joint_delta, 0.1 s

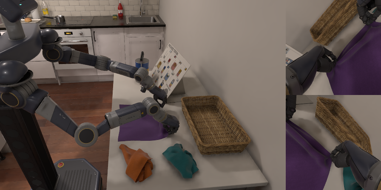R joints 12 56 -43 50 30 -59 8, 703 -127 864, 1 0 -100, 98 22 1, 0, tips 15 51 120, 21 56 125, 4 44 119, -10 43 56, -22 42 51. L joints 19 66 -74 56 45 -54 27, 684 89 871, 2 0 -100, -97 23 -2, 0, tips 16 -50 121, 24 -55 125, 2 -50 123, -10 -43 56, -22 -42 51. Torso joints 581. Base. Camera 499 -874 1604, 7 83 -55, 100 -8 0

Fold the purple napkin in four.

R515487498543488484510500t504519489i498482493m502497498r499500500l501499501 L515497500532488493514500t504478487i496516492m503510494r500500500l500500500 B500500500
